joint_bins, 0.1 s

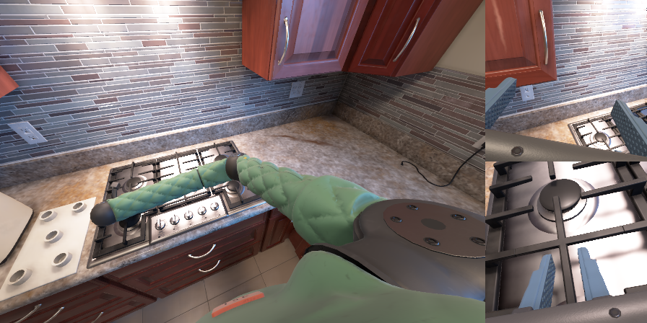R joints 62 4 -92 90 11 -89 -85, 766 246 37, 76 -7 -64, -9 -100 0, 28. L joints -8 56 53 129 -89 56 -20, 561 575 578, 91 -40 -7, -41 -88 -26, 110. Torso joints 853. Base. Head -27 44. Camera 135 -29 700, 64 -34 -69, -46 -89 1

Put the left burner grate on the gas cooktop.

130 131 129 136 130 126 126 108 128 128 128 128 128 128 128 255 128 128 128 128 128 128
